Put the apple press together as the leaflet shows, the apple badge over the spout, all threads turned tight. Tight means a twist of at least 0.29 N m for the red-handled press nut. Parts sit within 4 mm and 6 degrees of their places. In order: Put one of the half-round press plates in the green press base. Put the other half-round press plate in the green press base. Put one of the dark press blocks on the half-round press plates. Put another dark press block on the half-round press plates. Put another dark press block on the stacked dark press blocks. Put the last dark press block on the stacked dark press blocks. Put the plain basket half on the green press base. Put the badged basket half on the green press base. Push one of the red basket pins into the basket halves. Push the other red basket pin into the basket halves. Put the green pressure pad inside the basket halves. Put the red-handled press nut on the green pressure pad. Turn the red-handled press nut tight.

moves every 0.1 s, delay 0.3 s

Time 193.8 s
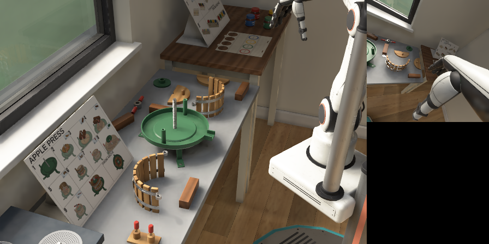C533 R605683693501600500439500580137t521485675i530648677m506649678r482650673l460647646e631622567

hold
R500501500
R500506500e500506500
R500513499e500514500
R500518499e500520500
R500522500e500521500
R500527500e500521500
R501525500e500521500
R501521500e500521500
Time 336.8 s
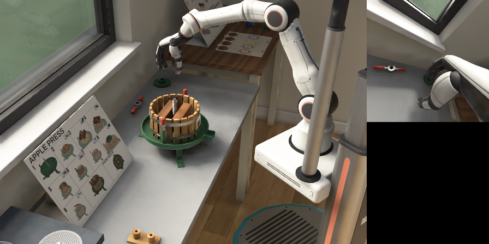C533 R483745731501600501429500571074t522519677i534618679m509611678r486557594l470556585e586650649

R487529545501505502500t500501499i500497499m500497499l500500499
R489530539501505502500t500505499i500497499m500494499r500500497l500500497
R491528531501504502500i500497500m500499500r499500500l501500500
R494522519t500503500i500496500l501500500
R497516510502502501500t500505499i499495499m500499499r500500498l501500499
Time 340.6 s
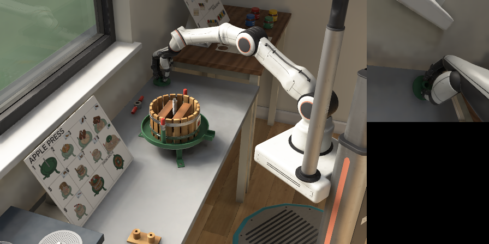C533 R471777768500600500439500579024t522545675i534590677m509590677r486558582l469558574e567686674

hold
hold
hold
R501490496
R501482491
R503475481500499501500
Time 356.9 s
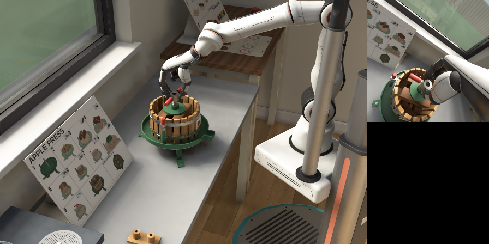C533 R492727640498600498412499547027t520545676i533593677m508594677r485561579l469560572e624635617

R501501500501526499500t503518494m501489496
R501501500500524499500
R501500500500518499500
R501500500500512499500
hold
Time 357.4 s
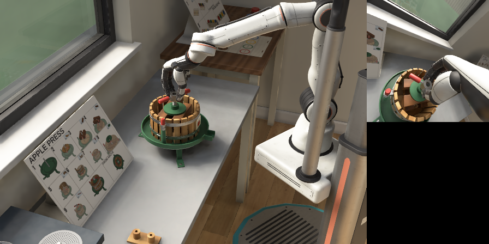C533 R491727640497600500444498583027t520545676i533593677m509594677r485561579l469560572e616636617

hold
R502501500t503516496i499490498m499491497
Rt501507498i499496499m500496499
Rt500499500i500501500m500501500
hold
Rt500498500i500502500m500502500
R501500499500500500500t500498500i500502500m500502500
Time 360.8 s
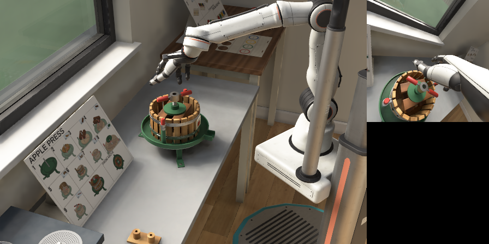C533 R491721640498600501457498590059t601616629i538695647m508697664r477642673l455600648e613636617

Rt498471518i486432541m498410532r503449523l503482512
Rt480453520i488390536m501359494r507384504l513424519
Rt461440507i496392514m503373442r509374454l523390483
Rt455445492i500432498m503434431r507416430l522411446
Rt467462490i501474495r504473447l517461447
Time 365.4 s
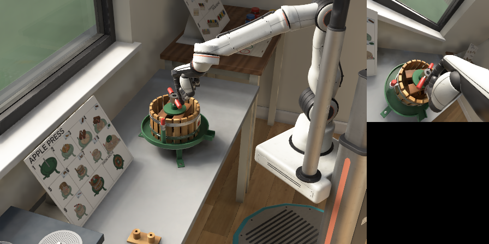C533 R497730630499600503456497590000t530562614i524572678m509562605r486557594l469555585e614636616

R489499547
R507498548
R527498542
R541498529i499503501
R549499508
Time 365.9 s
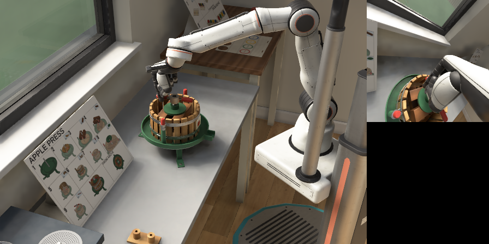C533 R479730642502600501456500590000t530562614i525566676m509562605r486557594l469555585e597640617

R548499488
R538500470
R524501458
R504502452
R485502454i500498499
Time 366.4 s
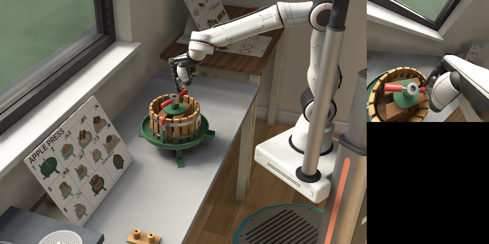C533 R499730652499600501456499590000t530563614i524570677m509562605r486557594l469555585e617636618

R467502465
R456501481i500498499
R452501502i500501500
R457501521i499502501
R471500537
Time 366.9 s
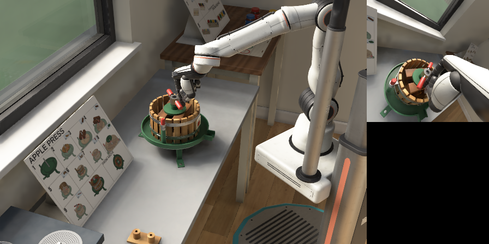C533 R498731630499600503456497590000t530563614i524568677m509562605r486557594l469555585e614636616

R486499547
R507498548i500499500
R525499543i500498499
R541499527
R549499510i500499500
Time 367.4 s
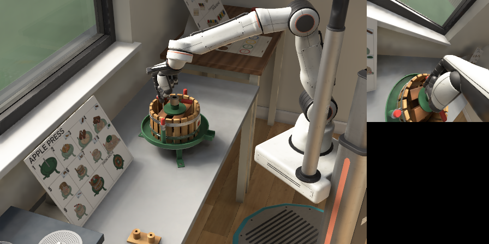C533 R479732642502600501456500590000t530563614i524569677m509562605r486557594l469555585e597640616

R548499489i500501501
R540500471i500501500
R523501458i500499500
R506501452
R485502455
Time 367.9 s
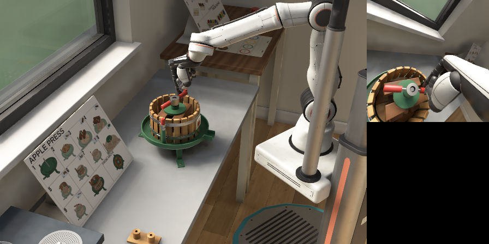C533 R499732652499600501456499590000t530563614i524568677m509562605r486557594l469555585e616636618

R468502463
R457502482
R453501500
R458500521i500499500
R469500536
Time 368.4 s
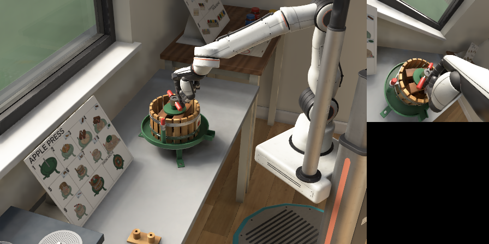C533 R497733630499600503456497590000t530562614i524568677m509562605r486557594l469555585e613636616

R487499546i499502501
R504499549
R521498541i499504501
R531498530
R528498516i499500500
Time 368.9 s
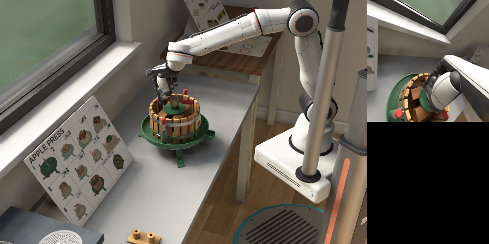C533 R479733642502600501456500590000t530562614i525565676m509562605r486557594l469555585e596640616

R519499506i499500500
R514499502i500499500
R513499501
R513500500
R513500499i500499499
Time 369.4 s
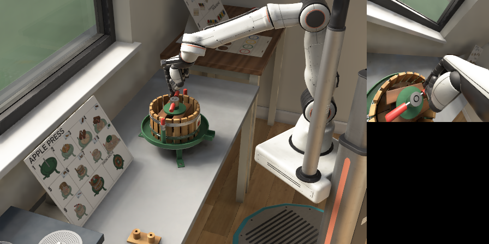C533 R490733655500600501456499590000t530563614i524568677m509562605r486557594l469555585e607637619

R510500499
hold
Ri500496499
Ri500495499
Ri500494498
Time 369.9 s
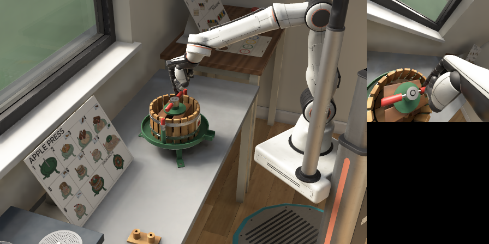C533 R494733655499600502456498590000t530563614i524573678m509562605r486557594l469555585e612636618

R499499501i501495498
R494496502i501493497
R493487501i501492497
R495478500i501492497
R500468499i501495499
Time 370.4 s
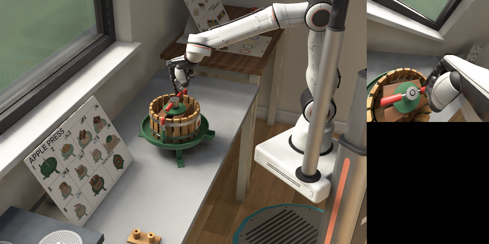C533 R494733655500600502456498590000t530563614i523574679m509562605r486557594l469555585e611636618

R506461498i500499500
R519461494
R532465489i499504502
R542471485i499503501
R546478483i499503501
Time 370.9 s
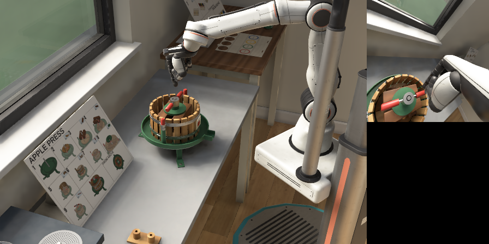C533 R493720655500600502456499590000t530563614i525564675m509562605r486557594l469555585e613636618

R544482484i500501500
R538486487
R528490491
R518494494
R508498497i500502501
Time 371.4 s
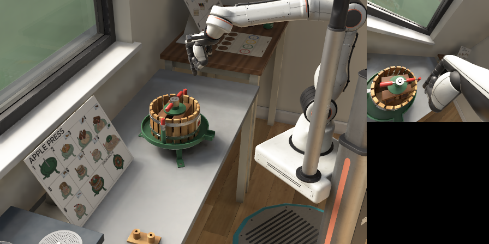C533 R513705648499600502456498590000t530562614i525565676m509562605r486557594l469555585e636636617

hold
hold
Ri499502501
Ri499502501
Rt500501511i498513504m500500506r500499501
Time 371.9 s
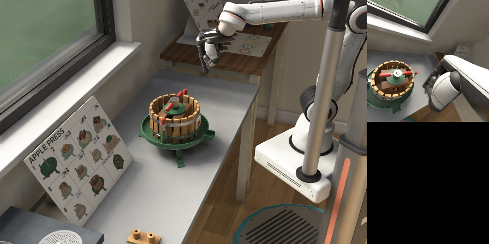C533 R522702645499600502456498590000t530562614i525566676m509562605r486557594l469555585e644638617

R501499501t498491539i499539507m499503529r500497518l500497508
Rt494459560i502563504m497532559r498510552l500500537
Rt492425549i504559500m497576564r496563575l495534565
Rt494432523i507544494m498573542r496586559l491584555
Rt498461501i505523495m500550513r499572526l491588524
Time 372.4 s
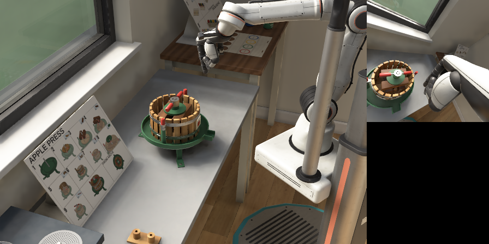C533 R522702645500600501456499590000t529563628i523580680m509561614r486556598l469555586e644638617

Rt499487497m500524500l498552499
Rr500517498l501517493
Ri500502499l500508496
hold
Rl499504498
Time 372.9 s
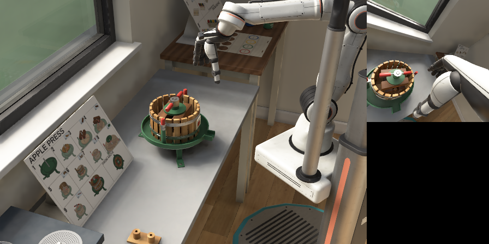C533 R522702645500600501456499590136t522487676i530647678m506642678r483639674l460639650e644638617

hold
hold
hold
hold
hold
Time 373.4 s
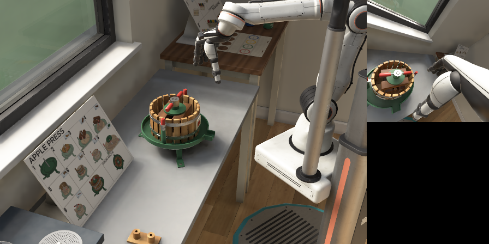C533 R522702645500600501456499590137t521484675i530643679m505649678r482650673l460647646e644638617

hold
hold
hold
hold
hold
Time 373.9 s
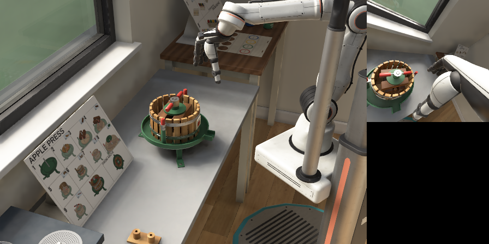C533 R522702645500600501456499590137t521484675i530643679m505649678r482650673l460647646e644638617

done
